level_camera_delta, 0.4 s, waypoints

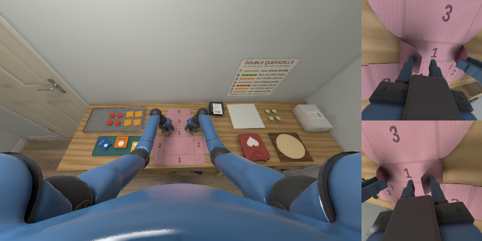R 63 846 466, -36 93 0, 93 36 2, 40. L -84 846 464, 36 93 1, 93 -36 2, 40. Base. Head 0 57. Camera 909, 0 84 54, 100 0 0

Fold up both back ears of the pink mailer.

R479528500500500506500 L520528500500500493499 B500500500
